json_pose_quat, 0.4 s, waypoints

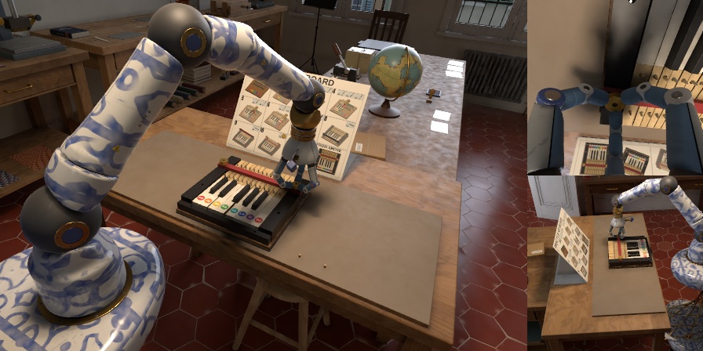R 532 -215 72, 0 0 -100, 36 93 0, 19, tips 0 -17 131, 16 7 131, -15 10 132. Base. Camera -170 -461 585, 75 37 -55, 47 -88 5
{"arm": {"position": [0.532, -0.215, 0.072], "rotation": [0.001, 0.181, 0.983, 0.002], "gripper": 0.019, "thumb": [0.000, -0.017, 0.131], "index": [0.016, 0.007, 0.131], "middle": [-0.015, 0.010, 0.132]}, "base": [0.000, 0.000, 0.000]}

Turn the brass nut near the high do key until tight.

{"arm": {"position": [0.532, -0.216, 0.071], "rotation": [-0.002, 0.610, 0.792, 0.001], "gripper": 0.004, "thumb": [0.000, -0.004, 0.122], "index": [-0.005, -0.003, 0.116], "middle": [0.004, -0.003, 0.115]}}
